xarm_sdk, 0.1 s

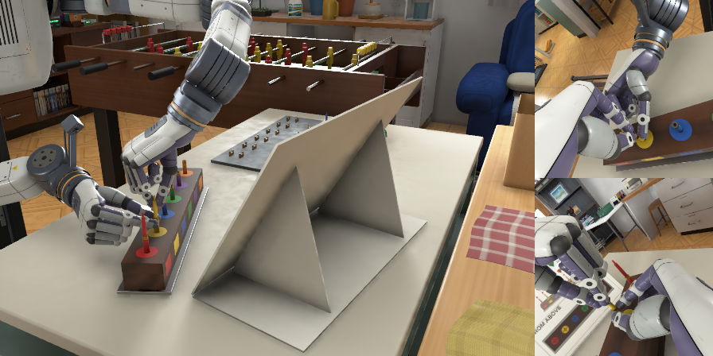R 510 32 72, 77 57 -27, 60 -80 0, 0, tips 15 37 124, 16 54 126, 6 45 63, -10 43 56, -22 42 51. L 514 40 109, 0 0 -100, 62 79 0, 0, tips 15 -39 124, 17 -51 125, 6 -45 64, -10 -43 56, -22 -41 52. Base. Camera 1098 -397 448, -58 71 -40, 78 63 0
right.set_servo_cartesian([509.7, 31.9, 72.4, -179.9, -74.1, 36.4])
right.set_gripper_position(0)
right.move_thumb(15.3, 37.3, 124.2)
right.move_index(16.1, 54.5, 126.1)
right.move_middle(6.3, 44.9, 63.2)
right.move_ring(-10.3, 42.9, 55.5)
right.move_little(-22.2, 42.2, 50.6)
left.set_servo_cartesian([514.5, 39.5, 108.5, -179.7, 0.0, 142.0])
left.set_gripper_position(0)
left.move_thumb(15.4, -39.5, 124.4)
left.move_index(17.2, -50.9, 125.1)
left.move_middle(6.3, -45.0, 63.8)
left.move_ring(-9.9, -42.8, 56.3)
left.move_little(-22.2, -41.1, 51.7)
base.move(0.0, 0.0, 0.0)

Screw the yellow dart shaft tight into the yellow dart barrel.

right.set_servo_cartesian([509.3, 33.1, 72.4, -179.9, -74.1, 36.6])
right.move_thumb(17.0, 48.6, 120.4)
right.move_index(18.2, 42.3, 121.8)
right.move_middle(6.3, 44.9, 63.1)
right.move_ring(-10.7, 42.3, 56.2)
right.move_little(-21.8, 42.2, 50.5)
left.set_servo_cartesian([515.1, 38.7, 108.5, -180.2, 0.1, 117.0])
left.set_gripper_position(3)
left.move_thumb(15.4, -51.4, 120.4)
left.move_index(18.2, -42.9, 122.1)
left.move_middle(6.3, -45.0, 62.8)
left.move_ring(-9.9, -43.0, 56.2)
left.move_little(-21.9, -41.0, 51.9)
